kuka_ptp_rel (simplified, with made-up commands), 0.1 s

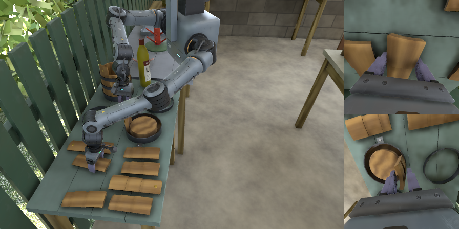R joints 106 -9 -105 83 -68 14 -56, 438 145 178, 6 11 -99, 87 -49 0, 30. L joints 78 30 -95 44 -66 5 67, 654 328 18, 14 -11 -99, 62 78 0, 74. Torso joints 488. Base. Camera 596 1142 970, -30 -69 -66, -92 40 -1

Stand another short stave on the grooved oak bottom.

R: PTP_REL {A1 0.35, A2 0.03, A3 0.28, A4 0.00, A5 -0.26, A6 0.31, A7 0.00}
L: PTP_REL {A1 0.34, A2 0.25, A3 0.16, A4 0.46, A5 -0.40, A6 -0.13, A7 0.15}
L: GRIP(65.5)
